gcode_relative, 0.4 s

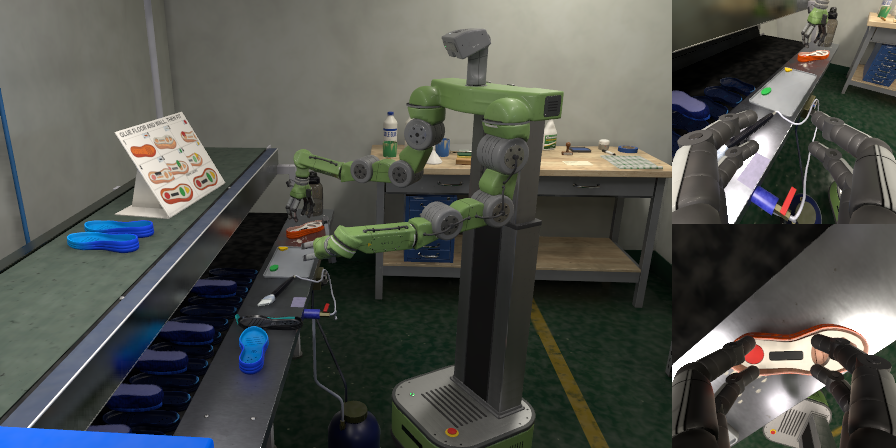R 354 -712 79, 5 -12 -99, -93 -36 0, 57, tips 18 -37 147, 18 36 146, -18 37 147, -18 -36 146. L 562 -76 182, -9 -90 -44, -100 10 0, 55, tips 19 36 147, 18 -36 147, -18 -36 146, -18 36 147. Base. Camera 1277 1479 869, -42 -84 -33, -89 45 -1

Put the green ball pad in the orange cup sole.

T1 G91 G1 X7.5 Y10.2 Z-0.3 A-0.3 B-0.4 C3.5 S51.1
T1 M100 (thumb) 0.0 5.1 0.6
T1 M100 (index) 0.0 -5.2 0.1
T1 M100 (middle) 0.0 -5.6 -1.0
T1 M100 (ring) 0.0 5.3 0.0
T2 G91 G1 X0.0 Y0.0 Z0.0 A0.0 B0.0 C0.0 S55.3
